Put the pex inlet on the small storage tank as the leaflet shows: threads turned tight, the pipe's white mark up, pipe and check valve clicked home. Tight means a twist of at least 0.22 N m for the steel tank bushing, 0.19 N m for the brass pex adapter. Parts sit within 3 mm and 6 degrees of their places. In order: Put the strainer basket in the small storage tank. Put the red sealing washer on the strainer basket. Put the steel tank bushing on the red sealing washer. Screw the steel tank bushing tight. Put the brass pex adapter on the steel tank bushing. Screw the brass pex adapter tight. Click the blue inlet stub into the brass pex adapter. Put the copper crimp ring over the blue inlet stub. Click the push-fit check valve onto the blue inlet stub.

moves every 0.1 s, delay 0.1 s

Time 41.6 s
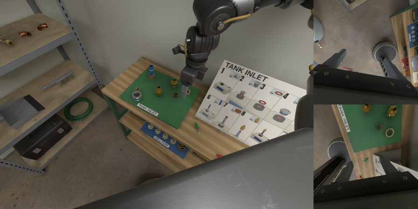C555 R532610347500600500556500583076e589518342 L350568268500600500596500529110e365488207

R474508512500498500500
R457513519500496500500
R445517524500495500500
R438520527500494500500e436513511
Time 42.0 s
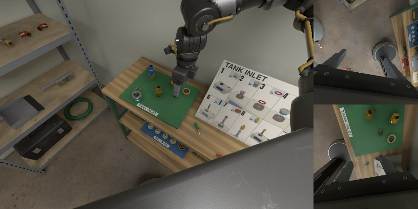C555 R520614353500600500552500585076e572522347 L349568268500600500596500529110e364488207

R437520527501494500500
R439521527501494500500
R441524527501494501500
R443531526501493501500
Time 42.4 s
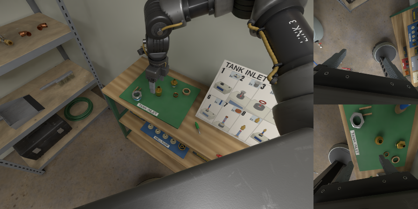C555 R495622364501600500545500589076e545529348 L350568268500600500596500529110e365488207

R447536524501494500500
R458540519501495500500
R471540513501496501500
R486533507501497501500e478525493
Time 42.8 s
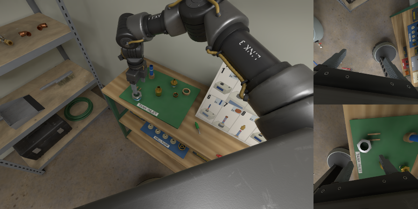C555 R476637373501600499538500592076e523544344 L350568268500600500596500529110e365488207

R495525503
R500513502
hold
hold
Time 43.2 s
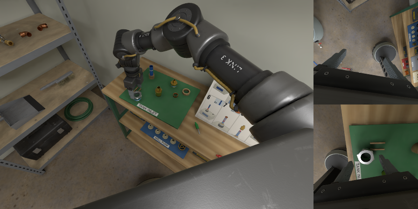C555 R473646374500600500536500593076e520549343 L349568268500600500596500529110e365488207

hold
hold
hold
R500509500500498500500
R500518500500497500500
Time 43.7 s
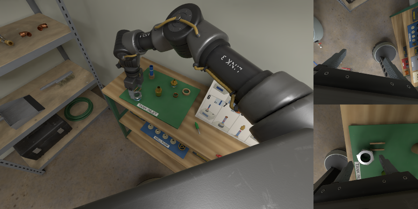C555 R473646374500600500536500593076e520550343 L349568268500600500596500529110e365488207

R500521499
R500516500e498517499
R500509500
hold
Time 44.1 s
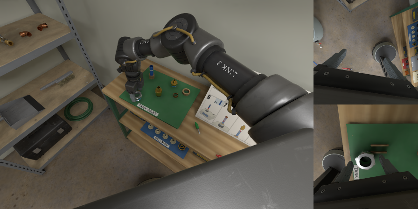C555 R473653374500600500534500594076e519555342 L350568268500600500596500529110e365488207

hold
R500499499500500500467
hold
hold
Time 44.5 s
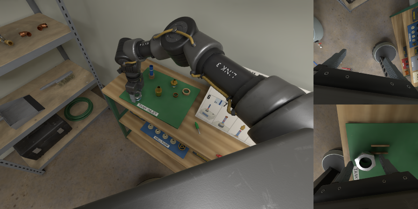C555 R473654374500600500534500594068e519556342 L350568268500600500596500529110e365488207

hold
hold
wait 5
R499500501
hold
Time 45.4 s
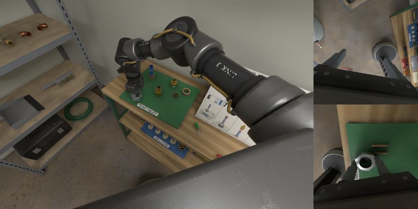C555 R473654374500600500534500594051e519556342 L350568268500600500596500529110e365488207

hold
hold
R500487500500497500500
R502473499500493500500
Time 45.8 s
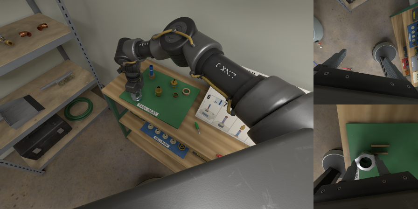C555 R473653374500600500534500594051e519555342 L349568268500600500596500529110e365488207

R511457496500484500500
R522449490500474500500
R534448485500467500500
R544454480499463500500e550448508
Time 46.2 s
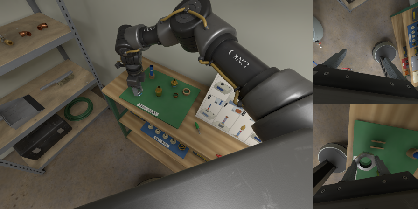C555 R479636371500600501507499600051e531537346 L350568268500600500596500529110e365488207

R551462478499460500500e553452504
R553468476499459500500e553456499
R555473475499459499500
R557476474500460499500
